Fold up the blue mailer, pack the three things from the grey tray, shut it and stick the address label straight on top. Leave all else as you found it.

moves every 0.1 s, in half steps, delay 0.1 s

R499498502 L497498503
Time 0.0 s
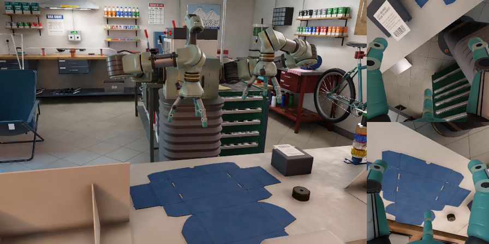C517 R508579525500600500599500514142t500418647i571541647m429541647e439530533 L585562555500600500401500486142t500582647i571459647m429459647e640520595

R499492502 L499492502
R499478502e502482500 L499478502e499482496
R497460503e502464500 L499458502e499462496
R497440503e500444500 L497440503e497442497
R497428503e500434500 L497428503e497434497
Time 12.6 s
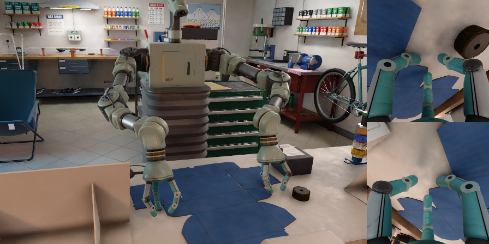C517 R485626443512594468565517574039t500471646i522512645m475514647e435566517 L581626478512594468598483486037t500528647i521489645m476486647e601549559

Ri506504503
R499506502i507504503 L498506500i507495504
R501502514 L492500508i508494504
R503496528i508505504 L482496517
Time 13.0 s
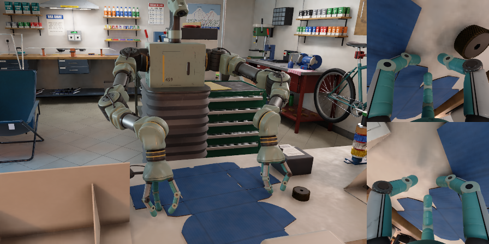C517 R485626443512594468565517574039t500471646i522512645m475514647e435566517 L581626478512594468598483486037t500528647i521489645m476486647e600549559

R496494552498502500500i509506504 L474496537500502500500i509493505
R485494574498504500500 L471494557500504500500i510492505
R475496591i510507504 L473496573500506500500i511491504
R471500598500506500500i509507503 L476498578500506500500
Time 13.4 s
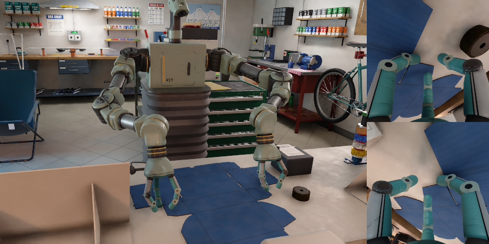C517 R484626449511594467566518573041t500471646i524513646m475514647e429568518 L578626482511594468597483485038t500528647i522488646m476486647e603548560

R471502600502506500500i509507503 L476502580500506500500i511492503
R471504598502506500500i508507502 L476502578500506500500
R473504597502506500500 L478504578502506500500
R473504597502506500500 L476504578502506500500
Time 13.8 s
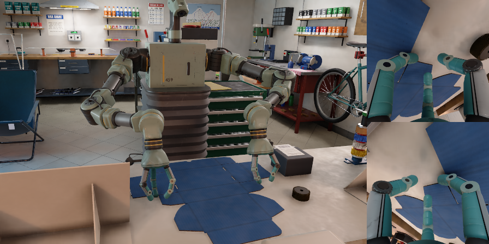C517 R480625463510594466568518571042t500471646i525514647m475514647e417571522 L574625493511594467597483482040t500528647i524486647m476486647e608547566

R473504599502506500500 L476504580i509493502
R471504600502506500500 L476504580502506500500i509493502
R471504600i508507501 L475504580500506502500
R471504600502506500500 L476504580500506502500
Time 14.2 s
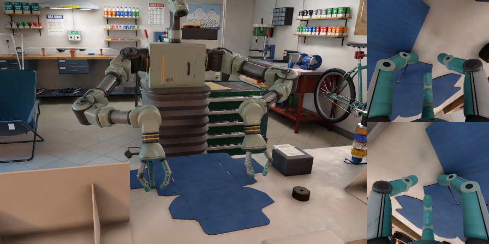C517 R476625477510594466570518569042t500471646i525514647m475514647e407572526 L571625504510594467596482479040t500528647i524486647m476486647e612547570

R471504600502506500500 L475504580500506502500
R472502595 L476502578
R477502582502504500500 L480502569502504500500
R483502566 L483502558
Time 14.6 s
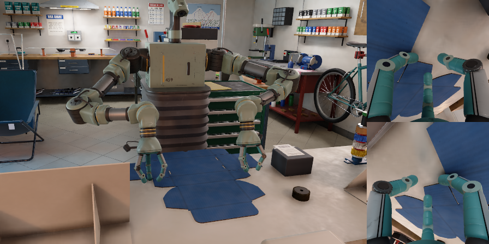C517 R472625491509594466572517567042t500471646i526515646m475514647e399573529 L568625516508594466596483476040t500528647i525486647m476486647e616547575

R490502544
Ri507506503 L494504524i507493502
hold
Ri506506503
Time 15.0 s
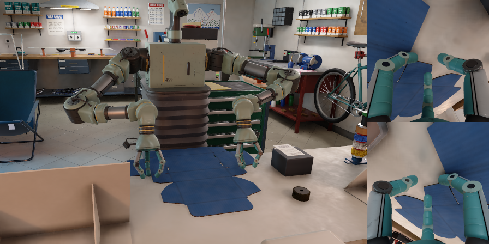C517 R470625497509594466573517566042t500471646i526515646m475514647e396573531 L566625521508594467595483475041t500528647i525486647m476486647e617547577

Li507493502
Li507493502
R499498504 L499498504
R497480495 L501480498
R494460485501502498500i507507502 L501458494500502500500
R497456464508514484500 L471442507499516496500i505495502
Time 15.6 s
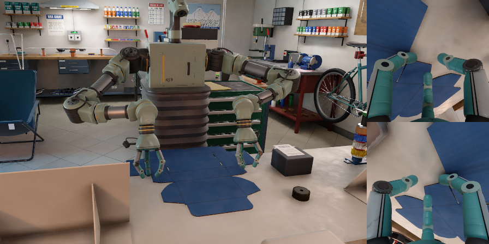C517 R470625497509594467573517567044t500471646i528517648m475514647e396572531 L566624521508594467595483475044t500528647i528483648m476486647e617547577

R503462444516526465500i499499499 L432438527500534490500i497502499e480460462
R508476432523536451500i495495498 L393456549501554485500i494505498
R508484426527540442500 L366478558502568481500i494506498
R510488423528542438500i496496499 L355496563501576479500
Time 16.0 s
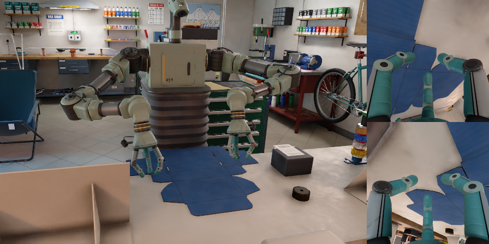C517 R471620489520594473582499557045t500471646i528517647m475514647e394570531 L557617524507594466589479459043t500528647i527483647m476486647e615542573

R510488423528542438500 L351506564501580477500
R512488423528542438500 L349508564501582477500
R512490423528542438500 L349510564501584479500
R512490425528544438500e519536510 L349510564501584479500
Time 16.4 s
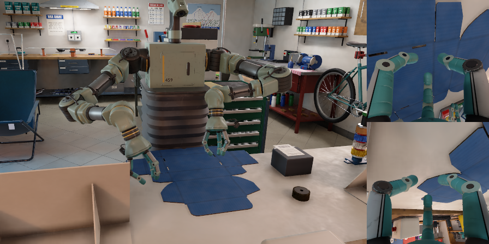C517 R473618477545587480586464535042t500471646i525514647m475514647e392571533 L534617533503593464561470427041t500528647i525486647m476486647e602543559

R512490425528544438500 L357510562501578479500
R513490427528544439500 L394506547501558485500
R513492427528544439500 L439502529
R515492428528544439500
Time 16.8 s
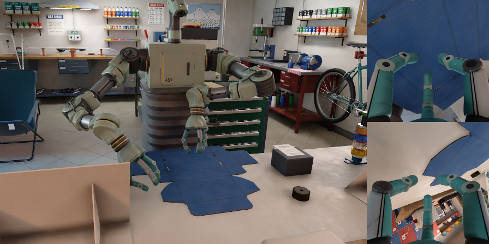C517 R476617465567572480574434509042t500471646i525514647m475514647e395576534 L513619541499593464526466410041t500528647i525486647m476486647e580545545

R516492432527542442500 L496498507
R512494450518530456500 L501498504500502500500
R507496471510518475500
R501496489503508489500
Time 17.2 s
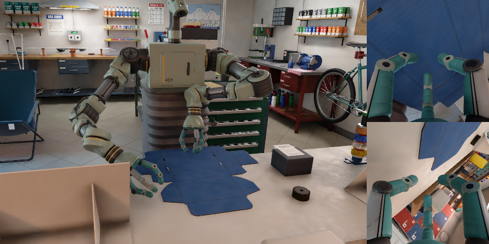C517 R478616455580554474552416486042t500471646i525514647m475514647e401582535 L512619542498593465522466409041t500528647i525486647m476486647e577545544

hold
hold
L501498504
hold
hold
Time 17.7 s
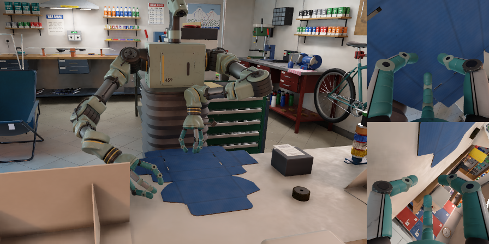C517 R478615454581552473549415483042t500471646i525514647m475514647e402583535 L511619542498593465522466409041t500528647i525486647m476486647e577545544

R505496503
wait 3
R503496503
hold
hold
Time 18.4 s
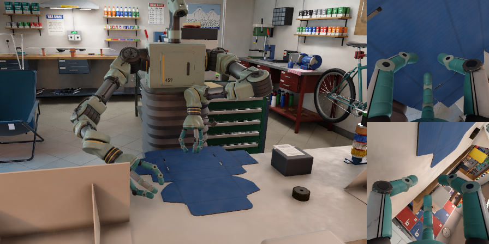C517 R479615454581552473549415484042t500471646i525514647m475514647e402583535 L511619542498593465522466409041t500528647i525486647m476486647e577545544

B496501500
B483502501
B467504501
B456505502
B453505502
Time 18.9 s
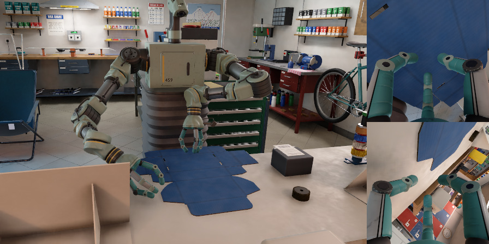C517 R479617459581552474550415483042t500471646i525514647m475514647e401583541 L511620547498594465522467408041t500528647i525486647m476486647e576545550

B460504502
B475503501
hold
hold
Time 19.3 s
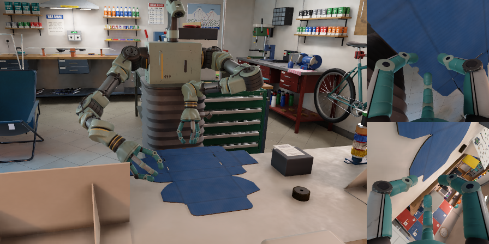C517 R477614479581552473549414485042t500471646i525514647m475514647e400583556 L509618567498593463522465409040t500528647i525486647m476486647e575545566

hold
hold
hold
hold
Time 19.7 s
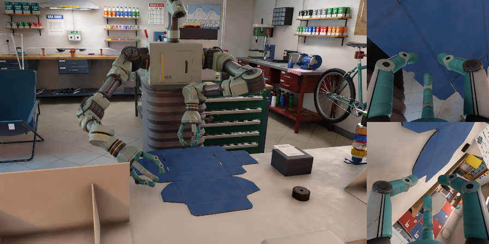C517 R478617474581552474550415483042t500471646i525514647m475514647e400583556 L510620563498594465523467409040t500528647i525486647m476486647e575545566

hold
hold
hold
hold
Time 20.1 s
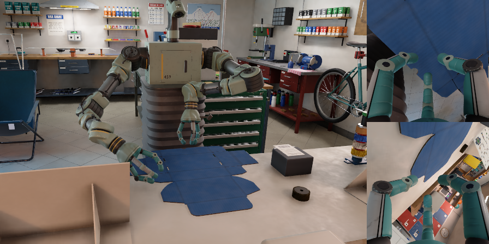C517 R477615477581552473550415484042t500471646i525514647m475514647e400583556 L509619565498593464522466409040t500528647i525486647m476486647e575545566

hold
hold
R499508511 L499526511
R499518511 L499554513
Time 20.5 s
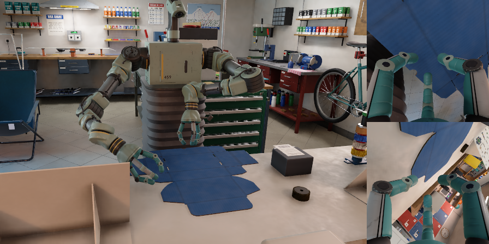C517 R477615476581552474550415484042t500471646i525514647m475514647e400583556 L509619564498594465523466409040t500528647i525486647m476486647e575545566

R499522511 L499570513
R505512503498498499500 L500562508
R534504486487494491500 L501540506
R564498466475490481500
